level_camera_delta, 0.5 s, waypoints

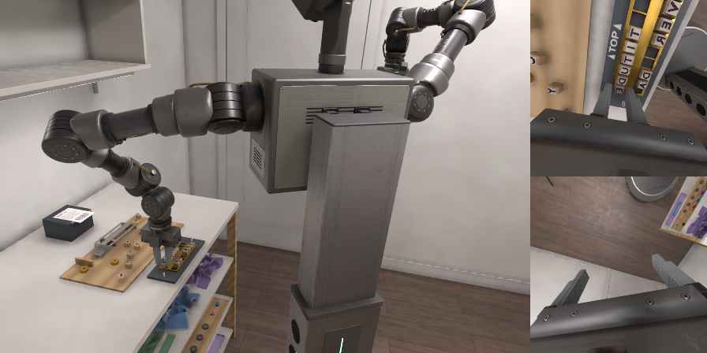R 482 251 1386, 0 100 0, -96 0 -30, 110. L -290 702 936, 0 100 0, 97 0 -23, 24. Base. Camera 742, 2 39 92, 100 -4 0

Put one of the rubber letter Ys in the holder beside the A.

R500500501 L429468497500501500500 B500500500
